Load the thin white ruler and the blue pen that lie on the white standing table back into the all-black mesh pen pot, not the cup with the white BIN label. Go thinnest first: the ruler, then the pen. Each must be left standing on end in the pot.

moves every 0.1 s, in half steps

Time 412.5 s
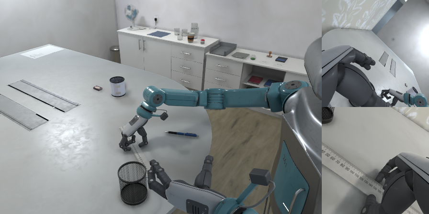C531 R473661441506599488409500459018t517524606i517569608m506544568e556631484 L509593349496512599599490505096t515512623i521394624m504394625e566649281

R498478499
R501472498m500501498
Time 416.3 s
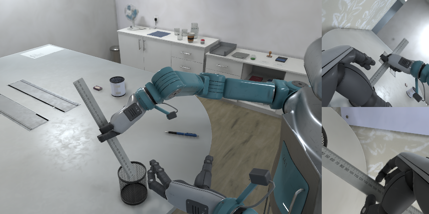C531 R461607394430562535455500411018t517524607i517569608m506545565e543600453 L509593349496512599599490505096t515512623i521394624m504394625e565649281

R519562490
R516552490
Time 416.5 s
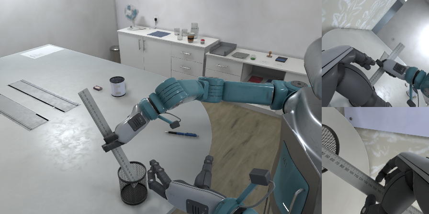C531 R463613392430562535455500411018t517524607i517569608m506545565e543605455 L509593349496512599599490505096t515512623i521394624m504394625e565649281

R513542493
R512536495
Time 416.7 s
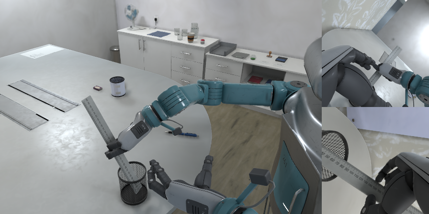C531 R464618392430562535455500411018t517524607i517569608m506545565e543607456 L509593349496512599599490505096t515512623i521394624m504394625e565649281

R509528496
R508524497501500498500
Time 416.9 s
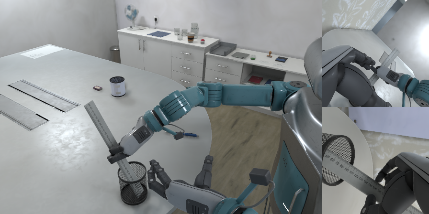C531 R465621391430562535455500411018t517524607i517569608m506545565e543610456 L509593349496512599599490505096t515512623i521394624m504394625e565649281

R505516498
hold
